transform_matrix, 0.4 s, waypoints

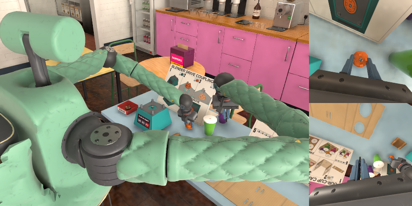R 745 -279 290, 32 -2 -95, -41 90 -16, 4. L 890 7 32, 34 2 -94, 5 -100 0, 37. Base. Camera -211 -656 946, 65 56 -51, 65 -76 -1
right matrix: -0.855 -0.408 0.321 0.745 -0.438 0.899 -0.024 -0.279 -0.279 -0.161 -0.947 0.290; gripper: 0.004
left matrix: 0.939 0.052 0.339 0.890 0.050 -0.999 0.015 0.007 0.339 0.003 -0.941 0.032; gripper: 0.037
base: 0.000 0.000 0.000

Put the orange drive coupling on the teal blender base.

right matrix: -0.855 -0.408 0.321 0.744 -0.438 0.899 -0.024 -0.279 -0.279 -0.161 -0.947 0.290; gripper: 0.000
left matrix: 0.942 -0.062 0.330 0.861 -0.059 -0.998 -0.020 0.059 0.330 0.000 -0.944 0.185; gripper: 0.027
